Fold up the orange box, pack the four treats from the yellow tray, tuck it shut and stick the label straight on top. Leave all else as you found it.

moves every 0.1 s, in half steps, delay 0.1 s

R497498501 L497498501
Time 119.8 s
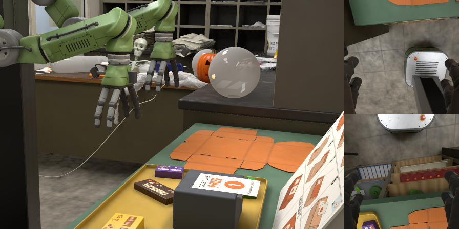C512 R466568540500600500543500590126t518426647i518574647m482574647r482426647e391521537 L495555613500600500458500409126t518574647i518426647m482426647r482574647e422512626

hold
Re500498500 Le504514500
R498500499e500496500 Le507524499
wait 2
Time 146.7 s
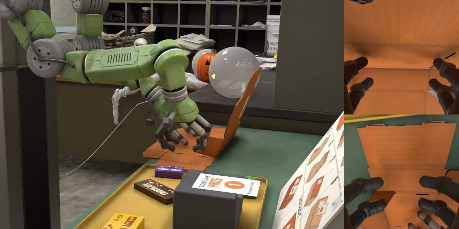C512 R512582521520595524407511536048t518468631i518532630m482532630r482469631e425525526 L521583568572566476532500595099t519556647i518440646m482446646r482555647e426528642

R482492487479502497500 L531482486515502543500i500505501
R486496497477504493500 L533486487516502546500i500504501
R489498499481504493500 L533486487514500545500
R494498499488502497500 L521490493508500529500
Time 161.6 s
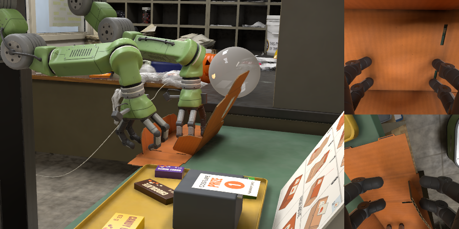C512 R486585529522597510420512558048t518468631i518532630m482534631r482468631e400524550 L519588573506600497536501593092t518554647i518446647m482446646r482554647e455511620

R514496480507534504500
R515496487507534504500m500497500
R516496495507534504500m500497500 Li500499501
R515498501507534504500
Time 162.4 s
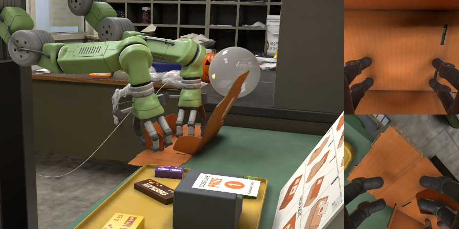C512 R492584527522597510459500591047t518469631i518532630m482531631r482468631e406521548 L519588573506600497537501593092t519554647i518446647m482446646r482554647e455511620

R508500524504510502500e504502506 Lt499501500
R502498505m500501500e502500501 Li500498500
R495492484498496499500
R491478469496490498500m500502500
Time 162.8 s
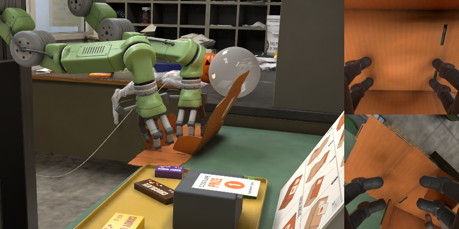C512 R494583531522597510464499593048t518468631i518532630m482530630r482468631e407522549 L519588573506600497536501593092t518554647i518446646m482446646r482554647e455512620

R494452477m500502500
R500430496499494502500
R497442521495476502500
R494464544488456501500 Li500498502
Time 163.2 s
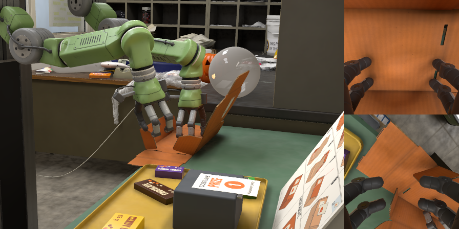C512 R493572527522597510457501590048t518468631i518532630m482532630r482468631e407520548 L519588573506600497536500593092t518554647i518446646m482446646r482554647e454512620

R491476554486448502500
R491478556486448502500 Lt501500500
R491478554486448502500
R491480549486452502500
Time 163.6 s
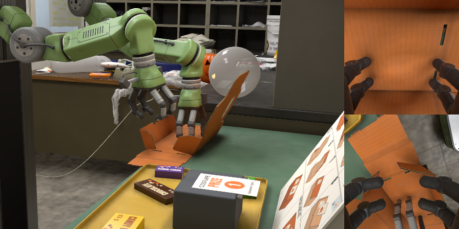C512 R491566539518598507426509567048t518468631i518532630m482532630r482468631e406519551 L519588573506600497536501593093t518555647i518446647m482446646r482554647e455512620

R497488530493470501500
R500496509
Lt500499500i500499501
R499500497500500500500
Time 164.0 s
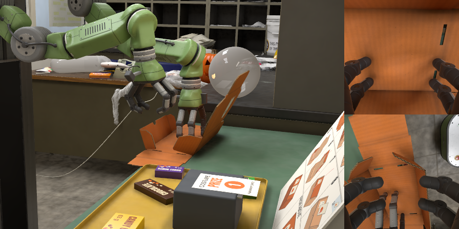C512 R490564545517598505415512552048t518468631i518532630m482532630r482468631e405519553 L519588573506600497537501593093t519555647i518445647m482446646r482554647e455512620

hold
R498504504501498503500 L495516502505498494500t499499500
R491526518503490513500 L492512503500498478500
R484548532505480522500 L488510505493498461500
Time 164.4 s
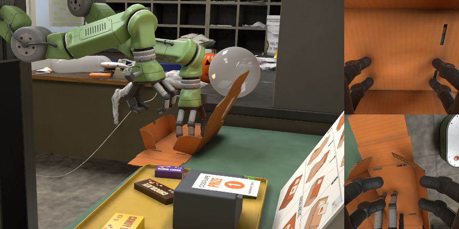C512 R489565545515599506414510550048t518468631i518532630m482532630r482468631e405519553 L519588573508600496537500593092t518554647i518445647m482446646r482554647e454512620

R481556538505476527500 L485508508489498454500
R483556534503476526500 L487508509490498457500t501500500
R498560517503486517500 L491510505496498471500i500500501
R516562499504496511500 L495512502t501501500
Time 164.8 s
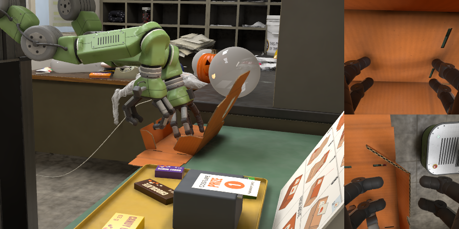C512 R485578553494599509407491535048t518468631i518532630m482532630r482468631e412518554 L518586574536592486535501594093t518554647i518444647m482446646r482554647e437523631

R525550490502500510500 L497512501i500501501
R529538487499500511500 Li500501501
R525530490497500512500
R517522493497500510500 Li500501501
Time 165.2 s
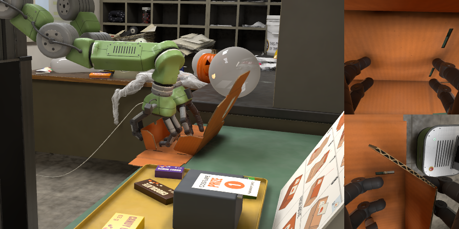C512 R490588551485598510408482534048t518468631i518532630m482533630r482468631e423516553 L518586574538591485536500593093t519554647i518445647m482446646r482554647e435524632

R509520495497500505500
R506518496m500498500 Li500502501
R501516498i500498500
Rt500496502
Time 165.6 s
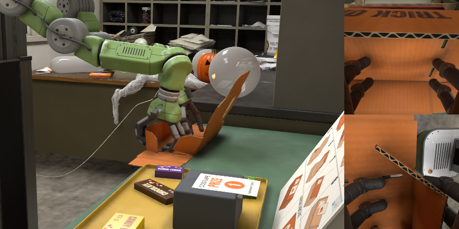C512 R492591550482598508408480534046t518472629i518534630m482534631r482471629e430513552 L518586574538591485535500594094t519554647i518445647m482446646r482554647e435524632

Ri500497501m500497500r500496502
Rt500494503
Ri500496500m500496500r500495502 L499506506504500500500t500497500i500503500m500504500r500499499
Rt500493504r500494503 L500470518499500511500t500492500i500508500m500510500r500493499
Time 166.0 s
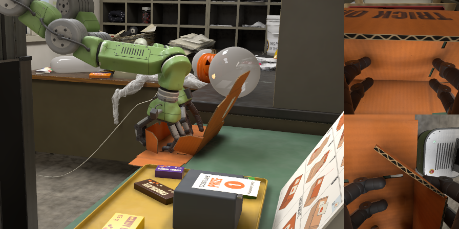C512 R492591550483598508408481534046t518472629i518533631m482533631r482471629e429513553 L518586574538591486535500594093t519554647i518445647m482446646r482554647e435524632

Rt500492504 L502428532495500524500t500488498i500511500m500513495r500489499
Rr500494503 L496410549496502531500t500491497i500512495m500513491r500488494
Rt500492504i500497499m500496499r500493503 L486420564501504534500t500494496i500512490m500513485r500487489
Rt500491504 L477454574506504529500t500496496i500513485m500505493r500488486
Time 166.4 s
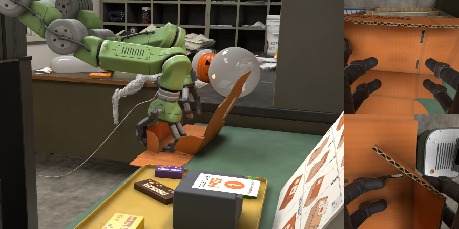C512 R493591550483598508408481534045t518471629i518532631m482532631r482470629e429513553 L516572582521596483535509593068t519542644i518458644m482462640r482541643e438522634

Rr500493503 L471488577506502523500t500494492i500504493m500504494r500496493
Rt500491505i500497499r500493504 L467510580505502518500i500503493r500497494
Rt500490505r500492504 L467516580505502516500t500497495i500501497r500499498
Re508494497 L466520579505502516500t500498496e478512527
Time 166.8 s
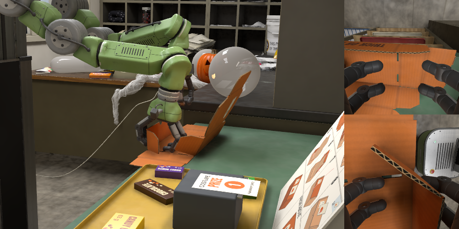C512 R493591550483598508408482534046t518470629i518531631m482531631r482469630e429513553 L509569600506599485535512593052t519536636i518467632m482468631r482532632e437520639

L467522577505502513500t500497495
Rm500498499 L474530567505500512500t500497498i500502499m500502499r500498499
L484540555505500507500t500496502i500507498m500507498r500493498
Rr500492503 L492552543505500503500t500499499i500499500m500499500r500500499
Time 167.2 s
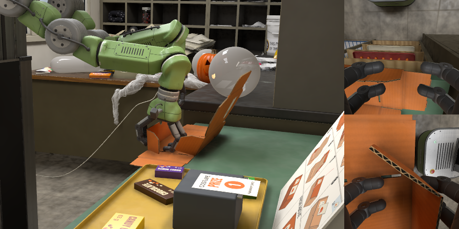C512 R493591550483598508408482534046t518469630i518531631m482531631r482469630e429513553 L503575615497599488534512593047t519532632i518469630m482469631r482531631e432522644

Ri500499498m500499499 L499556529506500501500i500498501r500502501
L526540506m500496501
Ri500499499r500492504 L550518484
Rt500492504 L557506470r500501500
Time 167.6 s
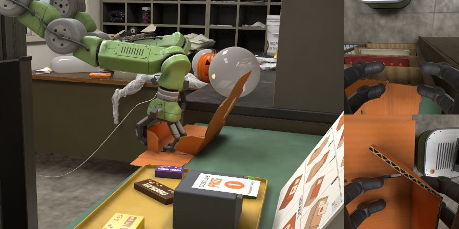C512 R493591550483598507408482534046t518469630i518531630m482531630r482468630e429513553 L506585620496600491534510593047t519532631i518469631m482468631r482531631e433524645

L553504461498500499500
Ri500501501m500501501 L543502450496500500500
Rt500493504 L532502444493500501500
L526500439
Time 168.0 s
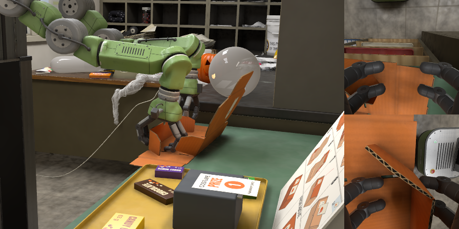C512 R493591550483598508408482535046t518469630i518531630m482531630r482468631e429513553 L516586611495599489535512593047t519532631i518469631m482469631r482532631e445521641

Rm500501500 L519500438
L500500442
Rt500495503r500494503 L480502441498498499500i500492502
L471502455i500492501
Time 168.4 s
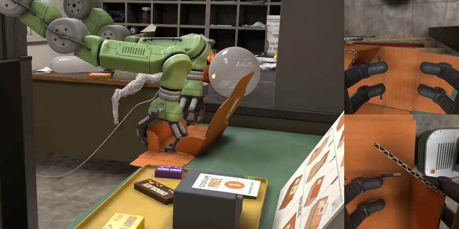C512 R493591550483598507408482535049t519468631i518532631m482532631r482467631e429513553 L518586598495599487535514593044t519532631i518472630m482468631r482532631e451518636

Rr500494503 L471500472i500494501
Rt499495503 L481502489
Rr500495503 L495500497i500497500
Rt499496502i500498499m500499500 Li500499500
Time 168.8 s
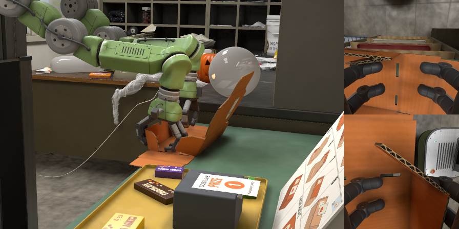C512 R493591550484598508408482535050t518467631i518533631m482532631r482467631e429513553 L514586593496599487535514593050t519532631i518466631m482468631r482532631e447519634

Rt500497502 L503500504
L522500520i500501500
Rt500498502m500498499r500496503 L540500542
Ri500497499 L547500563503500499500i500502499
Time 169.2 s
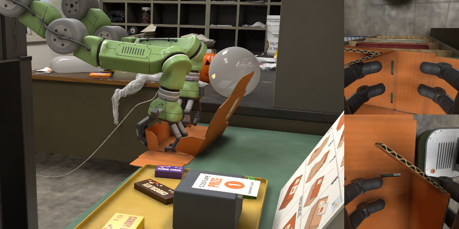C512 R493591550484598508408482535049t518468630i518533631m482533631r482467631e429513553 L517586596495599487534514593050t519532631i518466631m482468631r482532631e449519635

L543498572
Rt500499502r500496503 L525498548503500499500i500502500
Ri500497499 L508500515
Rt501499502
